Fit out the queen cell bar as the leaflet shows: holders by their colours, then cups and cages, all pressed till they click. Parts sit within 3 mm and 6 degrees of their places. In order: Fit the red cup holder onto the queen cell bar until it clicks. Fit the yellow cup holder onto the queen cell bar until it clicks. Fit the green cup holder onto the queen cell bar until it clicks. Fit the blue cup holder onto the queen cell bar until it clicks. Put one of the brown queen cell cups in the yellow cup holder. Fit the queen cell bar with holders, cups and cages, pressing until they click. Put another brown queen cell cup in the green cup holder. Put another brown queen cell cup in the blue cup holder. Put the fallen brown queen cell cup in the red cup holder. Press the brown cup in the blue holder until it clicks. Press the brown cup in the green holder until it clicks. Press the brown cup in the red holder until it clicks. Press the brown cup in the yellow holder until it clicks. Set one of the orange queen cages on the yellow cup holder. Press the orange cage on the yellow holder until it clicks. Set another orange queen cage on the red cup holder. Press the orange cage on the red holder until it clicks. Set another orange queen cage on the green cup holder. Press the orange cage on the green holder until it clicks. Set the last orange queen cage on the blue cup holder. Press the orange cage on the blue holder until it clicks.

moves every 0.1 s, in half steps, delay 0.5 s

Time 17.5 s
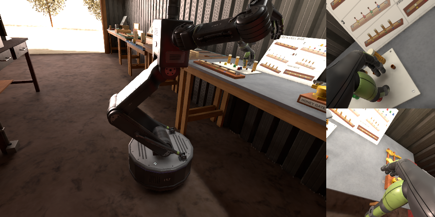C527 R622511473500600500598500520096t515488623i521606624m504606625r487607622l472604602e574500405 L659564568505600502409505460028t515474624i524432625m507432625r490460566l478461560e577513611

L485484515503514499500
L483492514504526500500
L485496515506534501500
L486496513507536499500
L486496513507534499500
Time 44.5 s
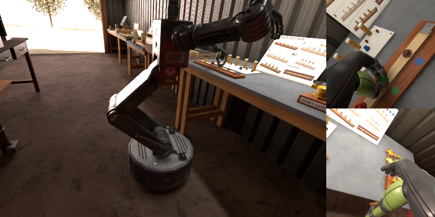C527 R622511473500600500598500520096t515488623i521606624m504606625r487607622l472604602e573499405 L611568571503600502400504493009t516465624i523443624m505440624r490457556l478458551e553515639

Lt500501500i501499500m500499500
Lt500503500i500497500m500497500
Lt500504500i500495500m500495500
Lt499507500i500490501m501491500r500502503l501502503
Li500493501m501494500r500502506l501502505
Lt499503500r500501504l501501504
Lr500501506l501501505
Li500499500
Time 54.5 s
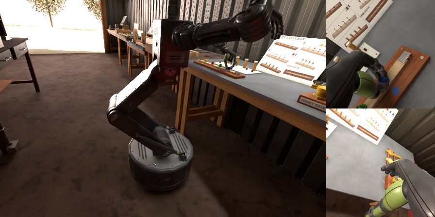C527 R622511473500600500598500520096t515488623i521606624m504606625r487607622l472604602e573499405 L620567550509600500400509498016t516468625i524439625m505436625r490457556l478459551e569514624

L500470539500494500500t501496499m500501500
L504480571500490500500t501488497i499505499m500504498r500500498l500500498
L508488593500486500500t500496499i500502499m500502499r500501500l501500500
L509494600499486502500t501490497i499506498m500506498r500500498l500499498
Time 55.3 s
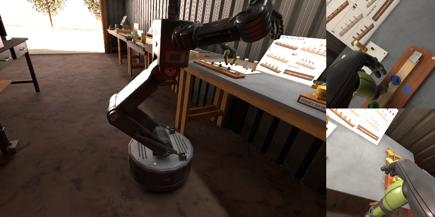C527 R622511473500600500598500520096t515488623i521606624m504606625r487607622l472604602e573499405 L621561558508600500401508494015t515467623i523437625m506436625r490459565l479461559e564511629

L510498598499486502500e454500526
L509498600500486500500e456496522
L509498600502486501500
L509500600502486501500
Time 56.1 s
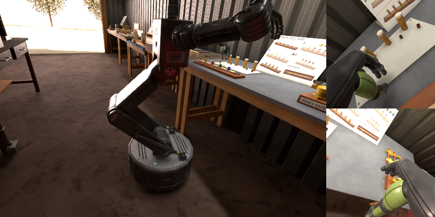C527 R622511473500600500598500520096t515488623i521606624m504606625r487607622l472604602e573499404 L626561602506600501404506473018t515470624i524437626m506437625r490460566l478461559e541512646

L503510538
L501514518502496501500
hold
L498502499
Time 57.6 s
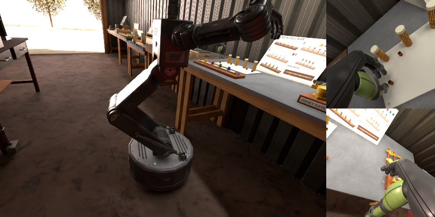C527 R622511473500600500598500520096t515488623i521606624m504606625r487607622l472604602e573499404 L630564633504600502409505458018t515470624i524437626m506437625r490460566l478461559e533515650

L496532498
L498528499
L498520499
L498512499
hold
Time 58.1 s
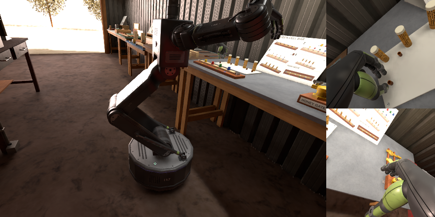C527 R622511473500600500598500520096t515488623i521606624m504606625r487607622l472604602e573499404 L630565633504600502409505458018t515470624i524437626m506437625r490460566l478461559e533515650

hold
Lt500495500i500506500m500505500
hold
Lt500495500i499506500m500505500
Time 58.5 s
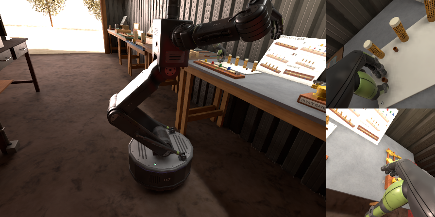C527 R622511473500600500598500520096t515488623i521606624m504606625r487607622l472604602e573499405 L630572633504600502409505458018t515470624i524437626m506437625r490460566l478461559e534517650

Lt500496500i499506500m500505500
Lt500496500i500506500m500505500
Lt500498499i500502499m500501499r500500499
L498496499r500500498l501500499
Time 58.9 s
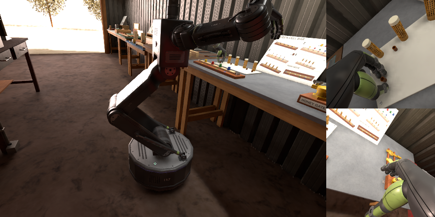C527 R622511473500600500598500520096t515488623i521606624m504606625r487607622l472604602e573499404 L630573633504600502409505458016t515469624i524439626m506438625r490460566l478461559e534518650

L498478499r500500497l501499498
L493458497t501497499
L466450483l500500498
L438450467
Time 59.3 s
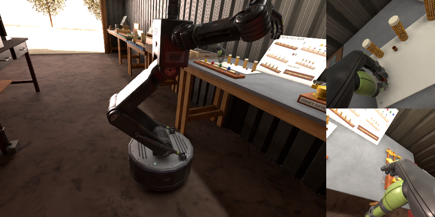C527 R622511473500600500598500520096t515488623i521606624m504606625r487607622l472604602e573499404 L630573633504600502409505458005t515465625i524446626m507443626r490460566l478461559e534518650

L419460454e449482513
L412470451
L408476450
L409478448
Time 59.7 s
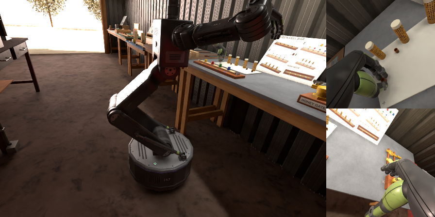C527 R622511473500600500598500520096t515488623i521606624m504606625r487607622l472604602e573499404 L629568633504600502409505458005t515464624i524445625m507443625r490460564l479460558e533516650

L418482454
L430486461
L451496472
L472502484
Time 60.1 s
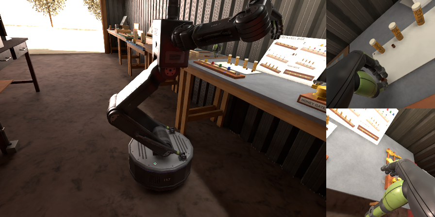C527 R621511473500600500598500520096t515488623i521606624m504606625r487607622l472604602e573499405 L614560624505600503409506458005t515464624i524445625m507443625r490460563l479461557e523513653

L488504493
hold
L498500499
hold
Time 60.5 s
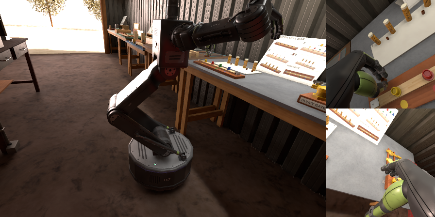C527 R621511473500600500598500520096t515488623i521606624m504606625r487607622l472604602e573499405 L596556614505600502409506458005t515464624i524445625m507443625r490460563l479461557e513514654

hold
hold
L502508501
L504518502
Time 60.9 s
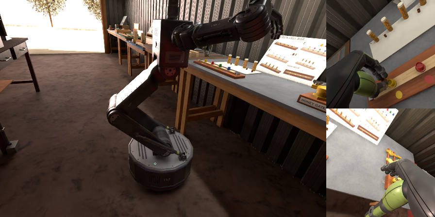C527 R621511473500600500598500520096t515488623i521606624m504606625r487607622l472604602e573499405 L593557612505600502409505458005t515464624i524445625m507443625r490460563l479461557e512514654

L502522501
L500518500498500499500
L498514499
L498510499
L500506500
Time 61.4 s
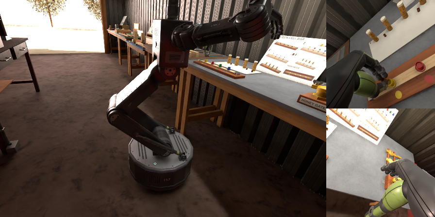C527 R621511473500600500598500520096t515488623i521606624m504606625r487607622l472604602e573499405 L593558612505600502409505458005t515464624i524445625m507443625r490460563l479461557e512514654

L500502500t499498500r500499499
Lt500499500i500501500r500500499
Lt500501500i500499500m500499500r500500501
Lt500503500i500496500m500496500r500500501
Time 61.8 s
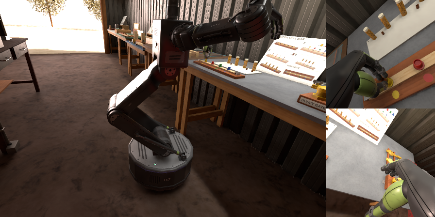C527 R621511473500600500598500520096t515488623i521606624m504606625r487607622l472604602e573499405 L593562613505600501409505458005t515464624i524445625m507443625r490460563l479461557e512515654

Lt500505500i500494500m500495500
Li500493500m500496500
Lt500502500r500500501l500500502
Lm500499500r500500502
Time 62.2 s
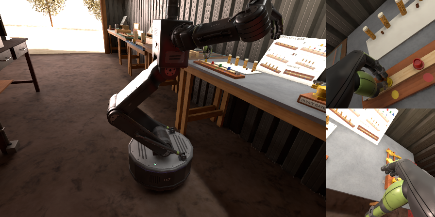C527 R621511473500600500598500520096t515488623i521606624m504606625r487607622l472604602e573499405 L593563613505600501409505458006t515465624i524445626m507442625r490460563l479461556e512516654

hold
Ll500500501
Lr500500501
hold
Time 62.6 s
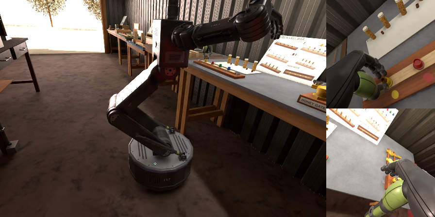C527 R621511473500600500598500520096t515488623i521606624m504606625r487607622l472604602e573499405 L593563613505600501409505458016t515469624i524438625m507438625r490460563l479461557e512516654

Ll501500501
L498496499
L498480499502498501500
L506466501
L541468507507490505500
L577480514509482508500e601478483
L600490517511478509500e617474472
L603494518513476510500
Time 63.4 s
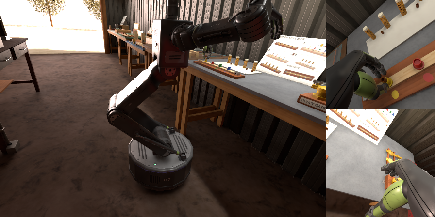C527 R621511473500600500598500520096t515488623i521606624m504606625r487607622l472604602e573499405 L593563613505600501409505458017t515469624i524437625m507437625r490460566l479461559e512516654

L602496520513476510500
L602496520513478510500
L601498519514478508500
L601498519514478508500
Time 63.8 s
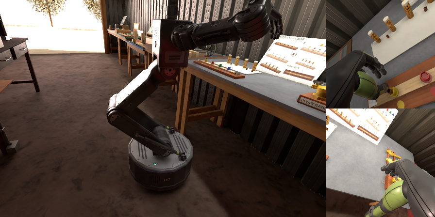C527 R621510473500600500598500520096t515488623i521606624m504606625r487607622l472604602e573499405 L601557614501600506413504452017t515469624i524437625m507437625r490460566l479461560e523512652

L600500521512478507500
L595504521512478507500
L572520516512482507500
L545534511511484505500
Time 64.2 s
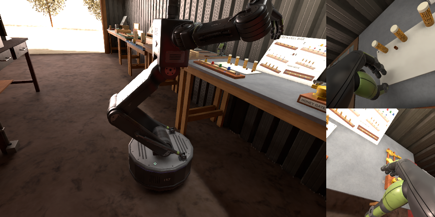C527 R622511473500600500598500520096t515488623i521606624m504606625r487607622l472604602e573499404 L624556618491599514422502437017t515469624i524437625m507437625r490460566l479461560e547509643

L521536507507488503500
L505528504506492502500
L498516504
hold
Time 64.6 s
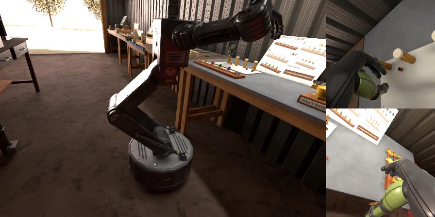C527 R622511473500600500598500520096t515488623i521606624m504606625r487607622l472604602e573499404 L645556623481596520434502425017t515469624i524437625m507437625r490460566l479461560e567508626

L497500501
hold
hold
hold
